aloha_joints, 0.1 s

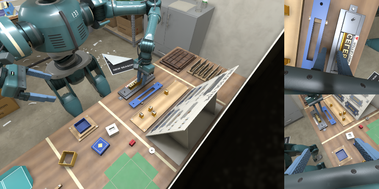R joints 31 64 2 126 -69 87 -20, 364 -221 1139, 24 70 -67, 94 -33 0, 110. L joints 93 52 -105 110 -86 68 -34, 427 181 921, 0 -20 -98, -100 0 0, 26. Torso joints 412. Base. Camera 855 -267 1534, -44 47 -76, 73 69 0
[1.622, 0.906, -1.837, 1.921, -1.502, 1.179, -0.585, 0.24, 0.546, 1.122, 0.028, 2.203, -1.200, 1.516, -0.349, 1.00, 0.412, 0.000, 0.000, 0.000]

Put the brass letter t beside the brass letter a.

[1.521, 0.847, -1.742, 1.748, -1.350, 1.043, -0.744, 0.24, 0.546, 1.122, 0.027, 2.203, -1.201, 1.516, -0.350, 1.00, 0.412, 0.000, 0.000, 0.000]
